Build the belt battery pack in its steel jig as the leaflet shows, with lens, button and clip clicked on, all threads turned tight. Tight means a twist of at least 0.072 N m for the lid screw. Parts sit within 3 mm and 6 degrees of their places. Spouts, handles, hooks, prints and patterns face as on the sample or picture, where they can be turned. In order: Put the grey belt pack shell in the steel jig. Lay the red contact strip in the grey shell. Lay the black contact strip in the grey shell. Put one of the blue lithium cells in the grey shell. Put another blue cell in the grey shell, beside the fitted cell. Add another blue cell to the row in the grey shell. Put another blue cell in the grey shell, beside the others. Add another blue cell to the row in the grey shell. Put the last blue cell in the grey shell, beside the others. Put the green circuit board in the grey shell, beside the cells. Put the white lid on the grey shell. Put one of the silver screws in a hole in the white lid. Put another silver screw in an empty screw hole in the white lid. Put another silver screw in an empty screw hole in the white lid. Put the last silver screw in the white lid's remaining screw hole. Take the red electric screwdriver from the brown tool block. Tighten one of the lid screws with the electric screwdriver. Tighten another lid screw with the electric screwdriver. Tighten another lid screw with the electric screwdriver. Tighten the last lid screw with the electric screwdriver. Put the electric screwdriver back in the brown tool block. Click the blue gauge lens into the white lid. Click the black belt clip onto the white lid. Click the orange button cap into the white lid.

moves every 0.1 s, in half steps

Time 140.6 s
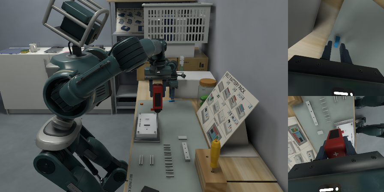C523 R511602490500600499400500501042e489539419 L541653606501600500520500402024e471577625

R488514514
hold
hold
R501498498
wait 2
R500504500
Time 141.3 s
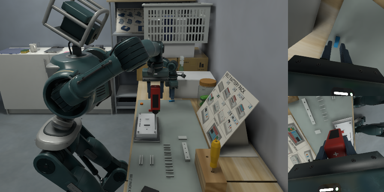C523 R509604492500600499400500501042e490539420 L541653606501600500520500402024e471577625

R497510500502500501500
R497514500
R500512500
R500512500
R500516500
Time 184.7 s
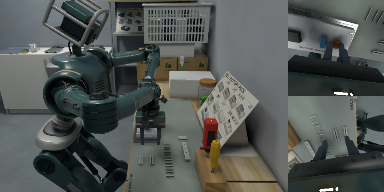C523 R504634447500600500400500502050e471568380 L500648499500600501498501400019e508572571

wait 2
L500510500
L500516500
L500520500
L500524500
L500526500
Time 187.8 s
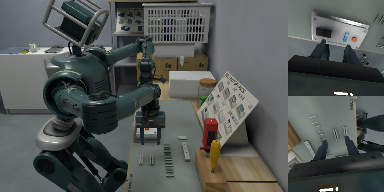C523 R504634447500600500400500502050e471568380 L500628521500600499498499400060e497562596

L498474540
L501488520
hold
hold
hold
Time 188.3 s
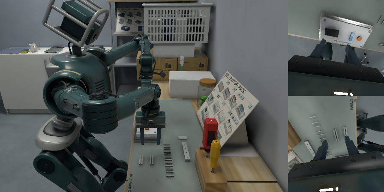C523 R504634447500600500400500502050e471568380 L500624526500600500498500400060e493561601

hold
hold
hold
hold
hold
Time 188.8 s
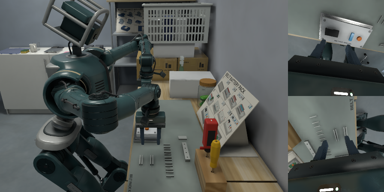C523 R504634447500600500400500502050e471568380 L500624526500600500498500400060e493561601

done
